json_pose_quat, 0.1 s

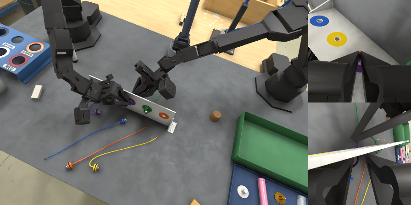R 369 -130 59, -17 77 -62, 19 64 74, 18. L 334 -117 60, 50 -56 -66, -4 74 -67, 2. Camera 667 -37 565, -55 -1 -84, -23 96 14
{"right": {"position": [0.369, -0.130, 0.059], "rotation": [0.117, -0.050, -0.898, -0.420], "gripper": 0.018}, "left": {"position": [0.334, -0.117, 0.060], "rotation": [0.234, -0.111, 0.904, -0.341], "gripper": 0.002}}

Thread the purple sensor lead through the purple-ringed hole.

{"right": {"position": [0.367, -0.132, 0.058], "rotation": [0.122, -0.050, -0.899, -0.417]}, "left": {"position": [0.334, -0.115, 0.059], "rotation": [0.235, -0.115, 0.904, -0.339], "gripper": 0.000}}
